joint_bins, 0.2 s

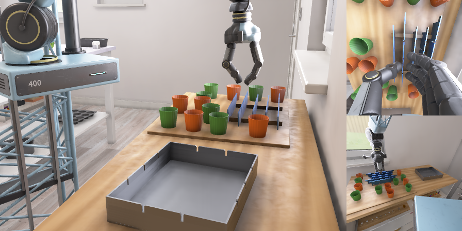R joints -49 30 5 106 -7 39 31, 467 520 137, 8 4 -100, 88 46 9, 8, tips 0 -17 176, 30 14 178, 0 14 178, -30 14 178. Torso joints 544. Camera 1111 -466 356, -67 68 -29, 71 70 0

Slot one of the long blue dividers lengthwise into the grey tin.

128 130 128 129 127 125 129 15 128 128 128 128 128 128 128 128 128 128 128 128 128
